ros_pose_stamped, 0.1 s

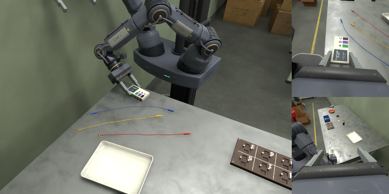R 533 -118 394, 10 82 -57, 99 -11 1, 110. L 437 44 20, -2 77 -64, 100 3 0, 56. Camera 1020 590 657, -59 -48 -65, -63 78 1
right_pose: {position: {x: 0.5333, y: -0.1177, z: 0.3943}, orientation: {x: -0.658, y: -0.592, z: -0.352, w: 0.306}}
right_gripper: {position: 0.1100}
left_pose: {position: {x: 0.4374, y: 0.0437, z: 0.0201}, orientation: {x: -0.632, y: -0.648, z: -0.295, w: 0.305}}
left_gripper: {position: 0.0560}

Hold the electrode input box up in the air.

right_pose: {position: {x: 0.5332, y: -0.1178, z: 0.3943}, orientation: {x: -0.658, y: -0.592, z: -0.352, w: 0.305}}
left_pose: {position: {x: 0.4376, y: 0.0437, z: 0.0206}, orientation: {x: -0.632, y: -0.650, z: -0.295, w: 0.302}}
left_gripper: {position: 0.0160}
